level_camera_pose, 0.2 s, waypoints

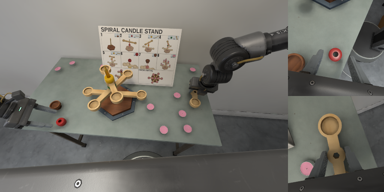R 278 484 364, 8 94 33, 97 0 -23, 40. L -415 466 201, 56 82 11, 18 0 -98, 58. Base. Head -4 55. Camera 1269, 0 82 57, 100 0 0
R569621341508594533597500477040 L396616300556582511518500402058 B500500500 E500500

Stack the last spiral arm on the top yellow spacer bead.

R562612338503594534600500493001 E501500
